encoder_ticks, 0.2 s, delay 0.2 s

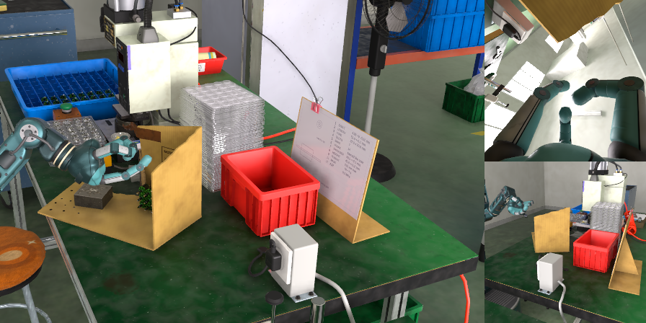R joints -2 -1 135 -33 -85 7, 526 -109 260, 91 -41 9, 4 31 95, 10, tips 0 0 153, 17 10 113, -17 10 113. Torso joints 657. Camera 142 -1334 885, 40 80 -44, 90 -44 3
2026,2033,3586,1677,1086,2125,10,0,0,153,17,10,113,-17,10,113,657

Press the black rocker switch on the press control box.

1777,2003,3660,1616,938,2204,10,0,0,153,17,10,113,-17,10,113,657
